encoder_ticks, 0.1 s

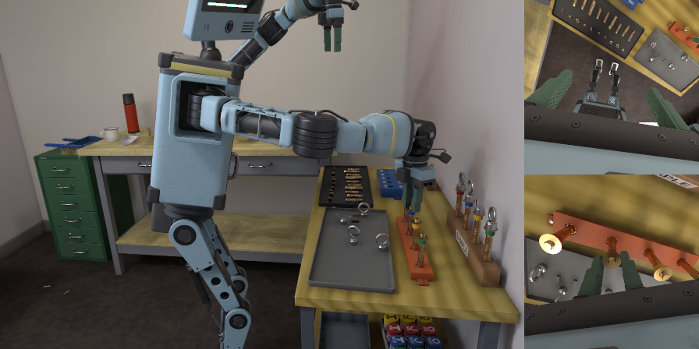R joints 92 45 -86 68 84 -84 10, 566 -378 111, 0 0 -100, 22 -98 0, 27. L joints 143 4 -93 55 124 -112 57, 453 27 536, 1 0 -100, 0 -100 0, 110. Torso joints 497. Base. Camera 72 -1334 558, 8 95 -31, 99 -10 -6
3094,2563,1070,2820,3008,1091,2161,27,3675,2094,985,2675,3462,779,2691,110,497,0,0,2048

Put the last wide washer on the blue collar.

3094,2564,1070,2822,3007,1092,2162,38,3676,2094,986,2675,3462,778,2691,110,497,0,0,2048
